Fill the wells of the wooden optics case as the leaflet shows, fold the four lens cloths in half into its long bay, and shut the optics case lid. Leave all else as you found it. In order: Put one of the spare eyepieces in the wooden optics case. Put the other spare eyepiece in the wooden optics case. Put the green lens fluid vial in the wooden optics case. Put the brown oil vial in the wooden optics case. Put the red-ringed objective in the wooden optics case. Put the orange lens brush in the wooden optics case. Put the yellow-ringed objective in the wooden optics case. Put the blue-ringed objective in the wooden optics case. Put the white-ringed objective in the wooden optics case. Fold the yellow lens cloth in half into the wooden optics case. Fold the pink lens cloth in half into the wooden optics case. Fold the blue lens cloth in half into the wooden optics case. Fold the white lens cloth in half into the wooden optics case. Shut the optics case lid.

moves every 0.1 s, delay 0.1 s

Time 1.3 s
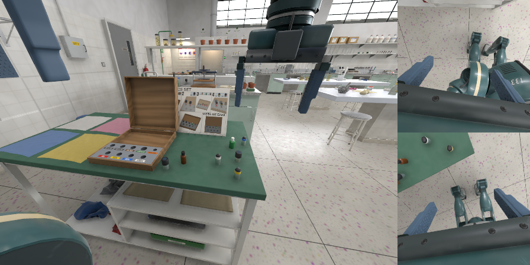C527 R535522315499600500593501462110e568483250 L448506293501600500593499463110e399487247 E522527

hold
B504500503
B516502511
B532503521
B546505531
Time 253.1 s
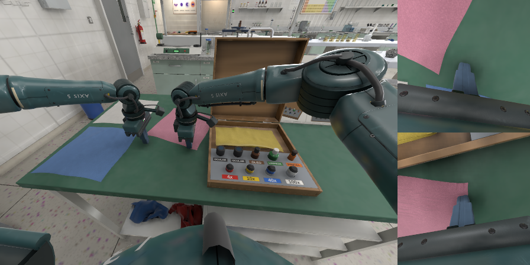C540 R490596337501600504491504401000e553521301 L445598344501600504492504400000e390525293 E506540

R498502481497500500500 L498504480497501501500
R498502483 L498503481
R498502486498500501500 L498503483497500500500
R499502490 L499503487
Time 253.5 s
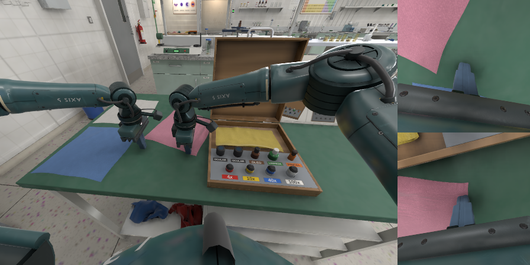C540 R489596331500600502491502400000e554520301 L445598337501600502491502400000e387525290 E506540

R499502493 L499503492
R499502496 L499503495
R499502498499500500500
hold
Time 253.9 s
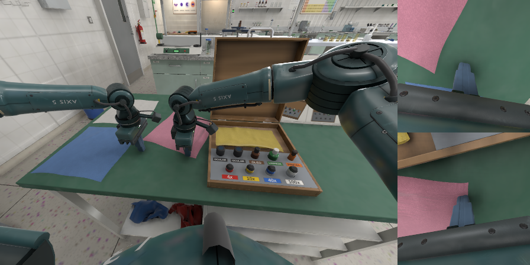C540 R489596329500600501491501400000e555520301 L445598336501600501491501400000e386525289 E506540

R500502499
hold
L500498499498501501500
L500493501498502501500
L502489510499504501500
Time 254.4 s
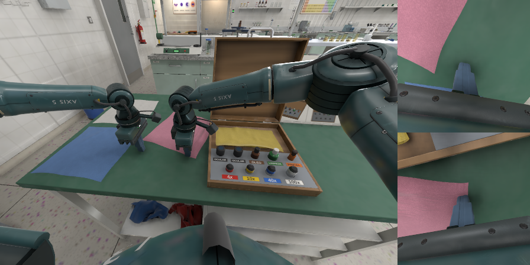C540 R489596329500600501491501400000e555520301 L445597335500600500490500400000e387525290 E506540

L503490516499507501500
L505494522499509500500
L506498524500511500500
L506500525500512500500
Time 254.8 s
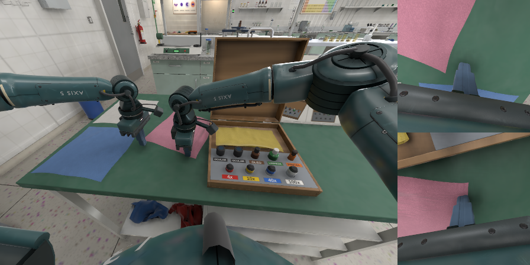C540 R489596329500600501491501400000e555520301 L446594342499600499480499402000e392524294 E506540

L506501525500512500500
L504504520500509500500
L503509513500506500500
L502510507501504500500
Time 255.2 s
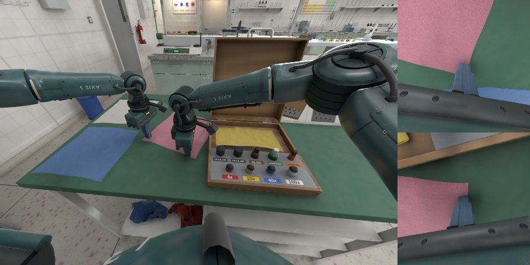C540 R489596329500600501491501400000e555520301 L448595351499600498465498406000e398525299 E506540

L501508503
L500505501
hold
hold
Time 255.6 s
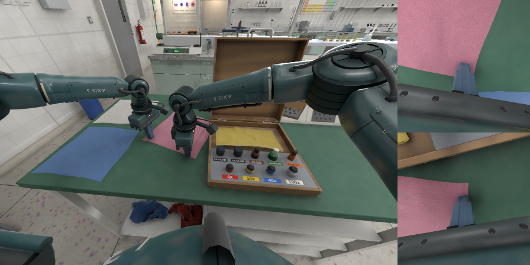C540 R489596329500600501491501400000e555520301 L449598353499600499463499407000e398526300 E506540

hold
hold
hold
L500502500
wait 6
L499503499
L498502498500498499500
L497502495500496499500
L496502493500495500500
L495503491500494500500
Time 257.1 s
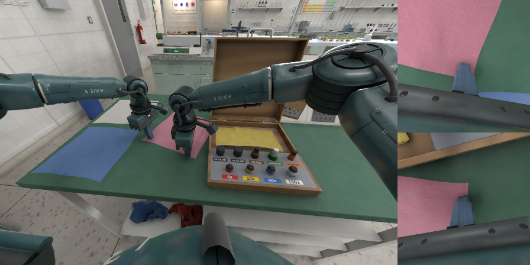C540 R489596329500600501491501400000e555520301 L448598352500600500466500406000e396526298 E506540

L494503491499494500500
L494503490499494500500
L494503490499494500500
L495503489499494500500
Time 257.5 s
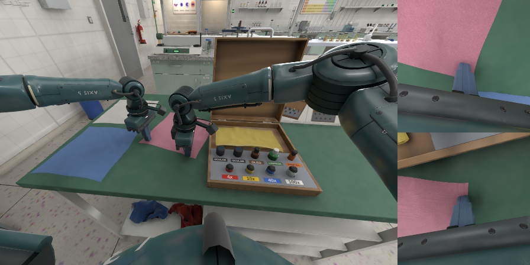C540 R489596329500600501491501400000e555520301 L446597349501600500474500404000e393526296 E506540

L495503489499494501500
L495502489499494501500
L495503489499494501500
L495503489499494500500
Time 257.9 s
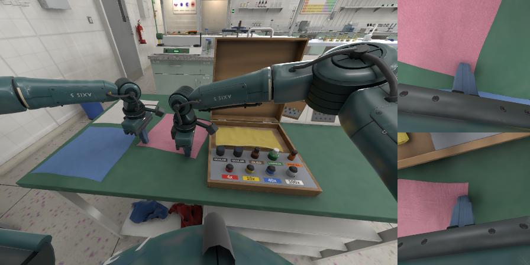C540 R489596329500600501491501400000e555520301 L445597345501600500482500402000e391526294 E506540

L495503489499494500500
L496503490499494500500
L496503491499495501500
L497503492499496501500
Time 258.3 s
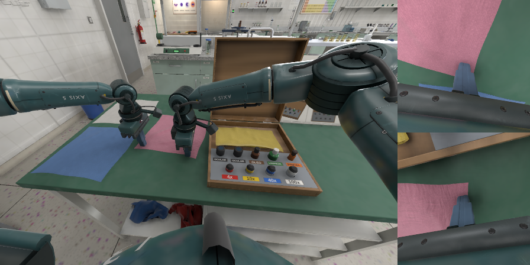C540 R489596329500600501491501400000e555520301 L444597341501600500490500401000e388526292 E506540

L497503494499497501500
L498502495
hold
hold
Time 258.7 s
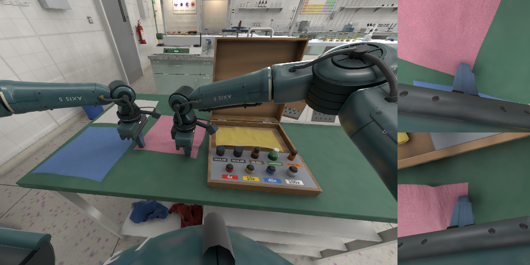C540 R489596329500600501491501400000e555520301 L443597340500600500493500400000e388526291 E506540

hold
R500495501 L499495500
R500489502 L499489501500501500500
R500489503499500500500 L500489502
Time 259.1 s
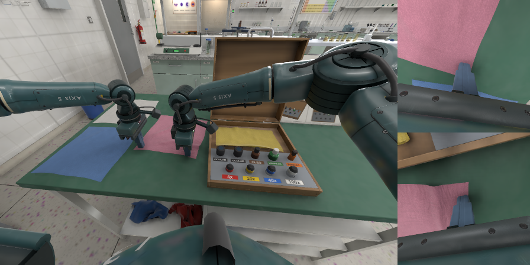C540 R489594329500600500491500400000e555519300 L443595340500600500492500400000e388526291 E506540

hold
hold
hold
R501496503501500500540 L501496503500501501540
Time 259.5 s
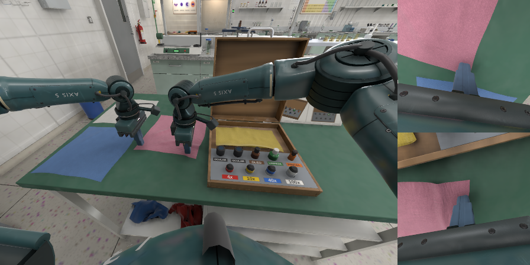C540 R489593330500600499491499400000e555519300 L443594340500600500492500400000e388525290 E506540

R502492507 L502492507
R504487513500501500500 L503486511500502500500
R505484516500502500500 L504484515500502500500
R506484519500503500500 L504484518500503500500
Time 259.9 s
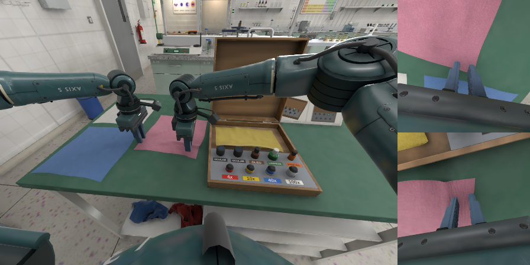C540 R491588334500600500490500401029e555518300 L444589344500600500489500401026e390523293 E506540

R506486520501503500500 L505486520500503500500
R507491522500503500500 L505490522500503500500
R507495523500503500500 L506494523500503500500
R508498524500503500500 L506498524500503500500
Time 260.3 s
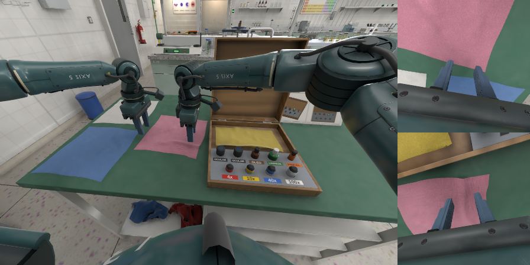C540 R493584343500600500485500401040e554519300 L446585353500600500485500401040e397522297 E506540

R507500524501503500500 L506500524500503500500
R506502521 L505502522500503500500
R505503518500502500500 L505503519
R504502513500502500500 L503503514500502500500
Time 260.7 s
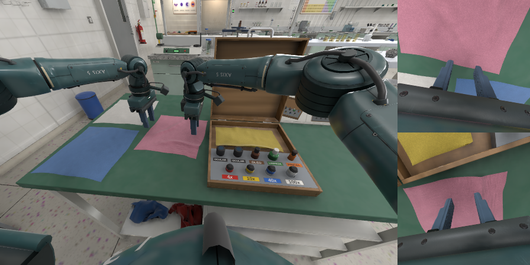C540 R496584352500600500482500402040e551522301 L449585362500600499481499402040e404523303 E506540

R503502508 L502502509
R502502504 L501501504
hold
hold
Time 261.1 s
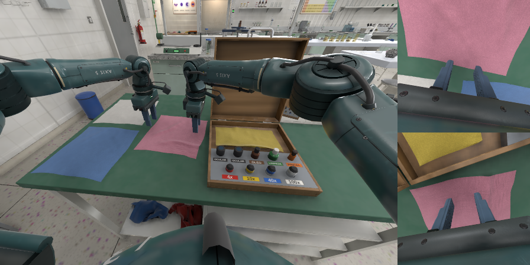C540 R497585354500600500481500402040e550523301 L449586365500600499480499402040e406524304 E506540

L500500500
L500501500
R500504500 L500504500
R499509501 L500509500
R499513501500501499500 L499513501501500500500
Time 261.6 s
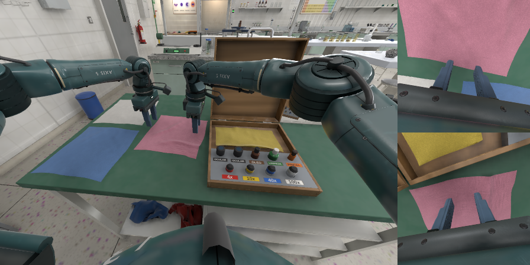C540 R497586354500600500481500402040e550524302 L449588365500600499480499402040e406525304 E506540

R500515500 L499515501e500502501
R500516500 L499516500
R500516500 L500515500
R499513500 L499513500
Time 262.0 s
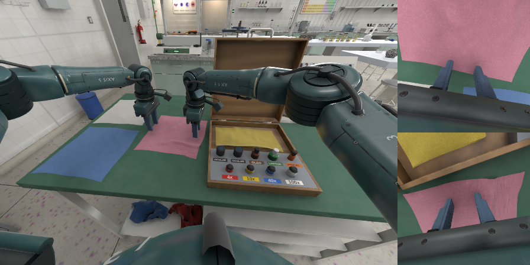C540 R497593354501600500480501402040e549527302 L449594365500600500480500402040e406527304 E506540

R499509500 L499509501
hold
R500502500
hold
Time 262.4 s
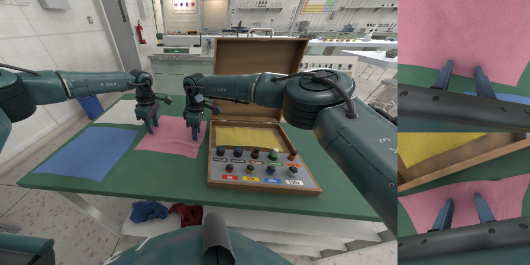C540 R497595354501600500480501402040e549529302 L449597365500600500480500402040e406528305 E506540

hold
L500501500
R500501500 L500502500
R500502500 L500503500
R500504500 L500503500
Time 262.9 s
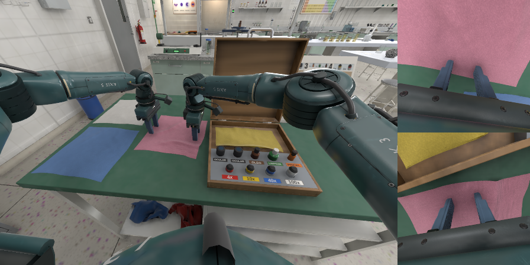C540 R497596354501600500480501402040e549529302 L449597365500600500480500402040e406528305 E506540

R500504500 L500504500
R500504500 L500504500
L500504500
R500504500 L500505500
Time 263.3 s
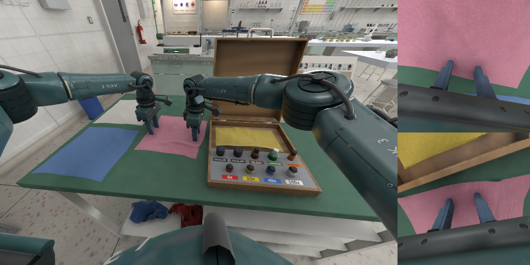C540 R497596355500600500480501402040e549529303 L449598365500600500480500402040e406528305 E506540

L500505500500500500500
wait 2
R500504500500500500490 L500504500500500500490
R500504500500500500490 L500505500500500500490
R501504502500500500490 L500504500500500500490
R501503502500500500490 L500504501500500500490
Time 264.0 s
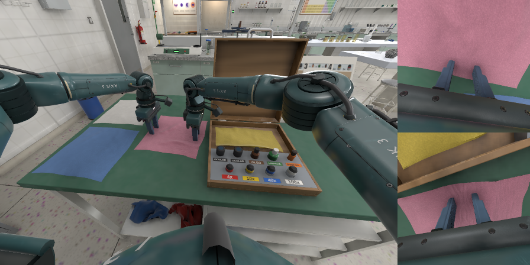C540 R497596354500600500480500402030e549530303 L449598365500600500480500402031e406528305 E506540

R501504502500500500490 L500504501500500500490
R500504501500500499490 L500504501500500500490
R500504501500500499490 L500504501500500500490
R500503501500500500493 L500504501500500500493
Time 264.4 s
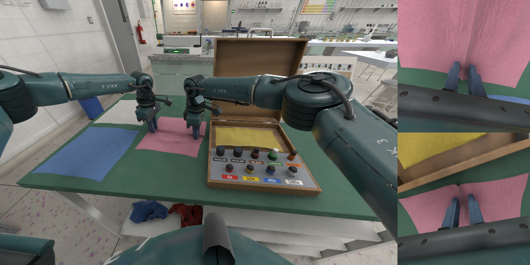C540 R497596355501600500480500402012e549530303 L449598365500600500480500402012e406528305 E506540

R500504501500500500494 L500504500500500500494
R500504500500500500500
R500503500500500500495 L499504500
hold
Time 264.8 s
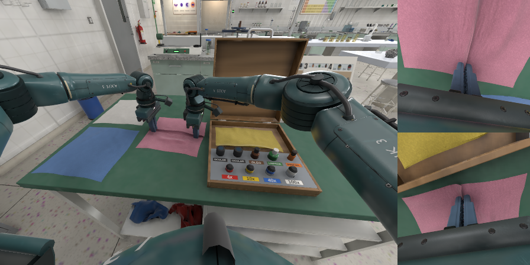C540 R497596355500600500480500402002e549530303 L449598365500600501480501402004e405528305 E506540

R500504500
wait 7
L499505500
hold
L499504500
hold
hold
hold
hold
hold
L499505500
hold
L499504500
hold
hold
hold
hold
L499505500
hold
L499504500
hold
R500505500
hold
R500504500 L499505500500500500495
hold
hold
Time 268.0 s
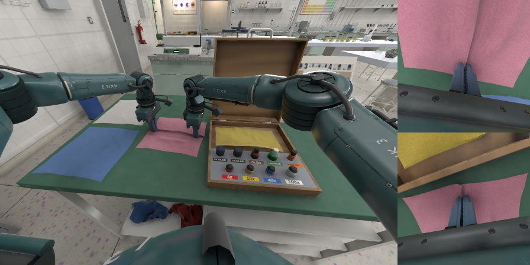C540 R497596355500600500480500402002e549530303 L449598365500600501480501402002e405528305 E506540

L499504500
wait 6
L499505500
hold
hold
L499504500
hold
hold
hold
hold
hold
R500498500 L499498500499500501500
R500492500 L500491500
R500481500 L500480500
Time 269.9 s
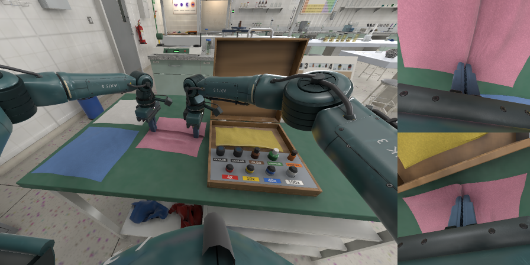C540 R497595354500600500480500402002e549529302 L449597365500600500480500402002e406528305 E506540

R500473500 L500472500
R500470500501499500500 L500470500
R500470500 L500470499500499500500
R500470500502499500500 L500470498501499500500
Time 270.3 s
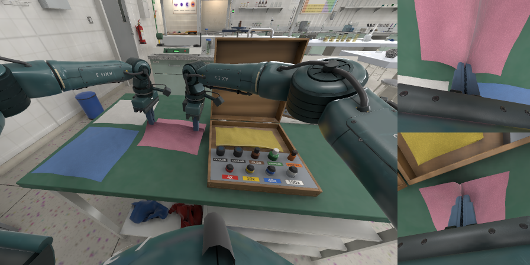C540 R497583354500600501481501402002e549523301 L449585365500600500480500402002e406523303 E506540

R500469500502499500500 L500470497503499500500
R501470499503499499500 L500470497504498500500
R501470499504498499500 L500470496504498500500
R502471497504498499500 L502471493504498499500
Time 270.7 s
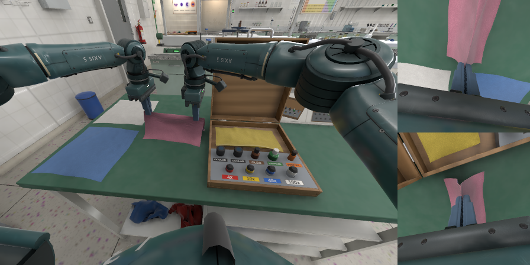C540 R497570354501600505483505402002e550516299 L449572364500600505483505402002e404518301 E506540

R504473495505497500500 L504473489504497499500
R507475493505496500500 L506475487505496499500
R510476493506496499500 L510476487506496499500
R517480495506497499500 L516481489506497499500
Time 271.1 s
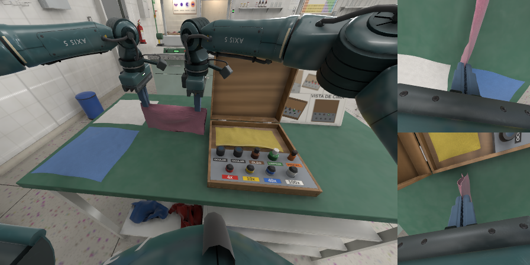C540 R499560352501599513488513402002e556509296 L452561359501599513488513402002e401513296 E506540

R523486496505497499500 L522487491505497500500e505488497
R528493498503498499500 L527493494504498500500e512489502
R530496498503499499500e528491491 L530496496503499500500e515491505
R530498498 L530498497502500499500
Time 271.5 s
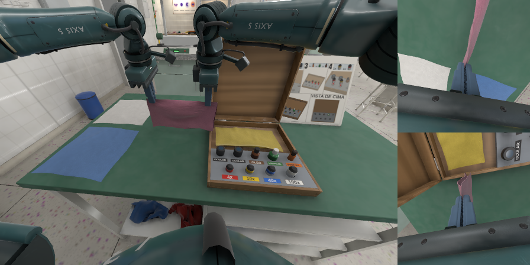C540 R510555350502598519491519402002e567504293 L462557356501598519491519402002e405509297 E506540

R530497498501500500500 L530498497502500499500
R531499498501499500500 L530500498
R531499498 L530500498501499500500
R531500498501500499500 L531500498502499500500
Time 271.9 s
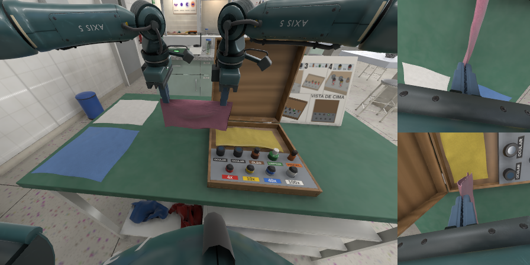C540 R523555349502598521492521403002e579503289 L475556355501598520491520402002e413507300 E506540

R530500499502500499500 L530499498
R530500499 L530500499502500499500
R531500500501500500500 L530500501
R530500501501500500500 L530501502502500500500
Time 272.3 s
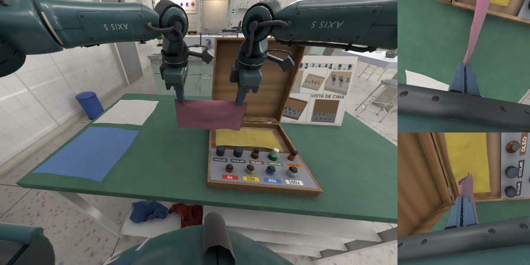C540 R536555349502597523492523403002e589504285 L487556354502597523492523403002e422506303 E506540

R530501502e520501488 L530501502
R531501503501500500500 L531501502
R530501503 L530501503501500499500
R530501504501500499500 L530501504
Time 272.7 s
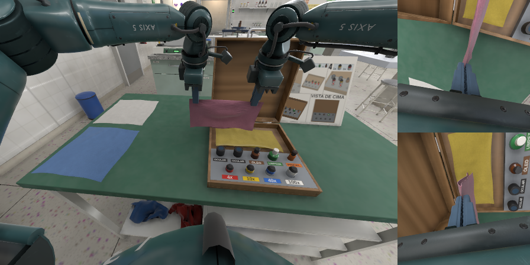C540 R548555350502597524492524403002e597506281 L500557355502597524492524403002e433506306 E506540

R530501505501500499500 L529501505502500500500
R531501506 L530502506
R530502507 L530502507
R529503509 L529503510
